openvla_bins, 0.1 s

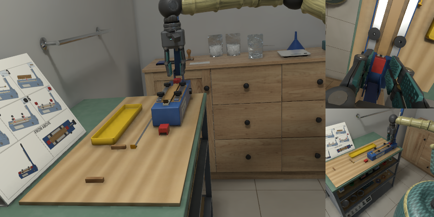R 50 -143 1282, 10 96 27, -98 5 19, 35. Base. Camera 353, -10 -96 -28

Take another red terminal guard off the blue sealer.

128 128 128 128 128 128 81 128 128 128
